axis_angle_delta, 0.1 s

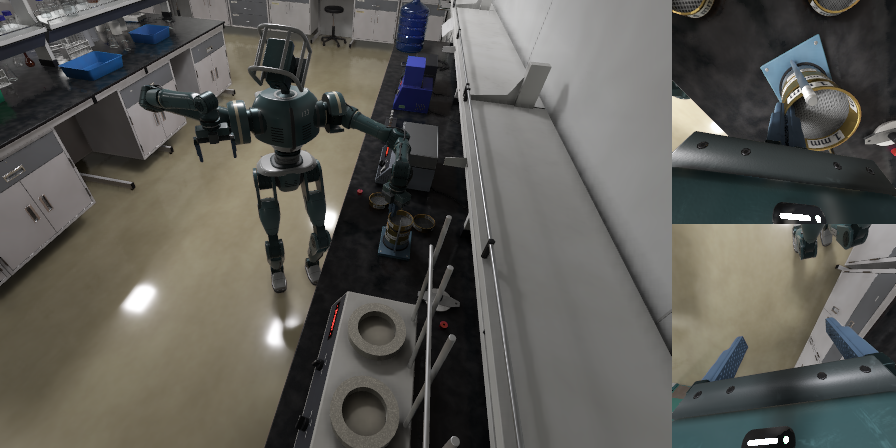R 274 -314 343, 0 0 -100, 0 100 0, 110. L 547 313 144, 0 0 -100, 94 34 0, 2. Base. Camera 1470 -263 1070, -68 25 -69, 31 95 4

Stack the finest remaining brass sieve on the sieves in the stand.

right position: 0.0 0.0 0.0
left position: 0.0 0.0 -0.8; rotation: 0.29 -0.92 0.25 0.2; gripper: 0.0
base: 0.0 0.0 0.0
